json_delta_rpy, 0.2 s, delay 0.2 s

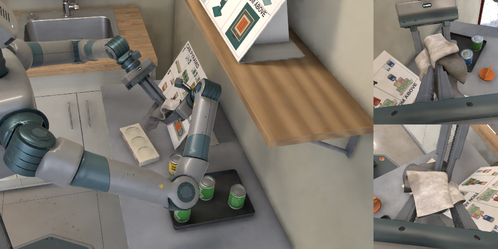R 598 -34 226, -16 60 -78, 86 47 19, 57. L 579 -7 270, 41 -65 -64, -90 -42 -14, 8. Base. Camera 7 -1086 1225, 40 64 -65, 87 -49 6

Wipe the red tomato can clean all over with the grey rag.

{"right": {"position": {"x": -0.7, "y": 2.3, "z": -0.1}, "rotation": {"roll": 0.6, "pitch": -2.7, "yaw": 3.8}, "grip": 0.37}, "left": {"position": {"x": 8.5, "y": -30.2, "z": 39.6}, "rotation": {"roll": 5.6, "pitch": 2.5, "yaw": 0.9}, "grip": 0.05}, "base": {"forward": -0.1, "left": 0.3, "turn_left": 0.0}}
